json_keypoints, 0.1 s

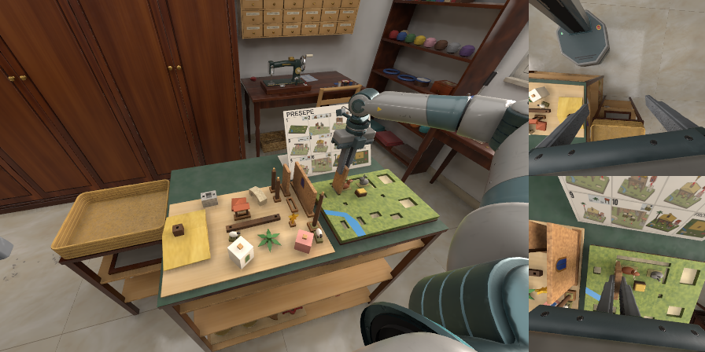R 536 -578 941, -1 0 -100, -21 -98 0, 11. L 462 317 1150, 0 0 -100, 0 100 0, 128. Base. Head -27 41. Camera 130 -39 1449, 67 -34 -66, -45 -89 0
{"right": {"points": [536.5, -578.2, 1060.9, 539.0, -562.7, 940.9, 532.5, -593.0, 940.9]}, "left": {"points": [462.6, 316.6, 1270.0, 462.2, 390.6, 1150.0, 462.4, 242.6, 1150.0]}, "base": [0.0, 0.0, 0.000], "head": [-0.471, 0.724]}

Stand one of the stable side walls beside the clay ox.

{"right": {"points": [535.6, -577.9, 1058.7, 537.1, -567.8, 938.7, 532.9, -587.4, 938.6]}, "left": {"points": [462.2, 316.7, 1270.1, 462.0, 390.7, 1150.1, 462.2, 242.7, 1150.1]}, "base": [-0.2, 0.0, 0.000]}
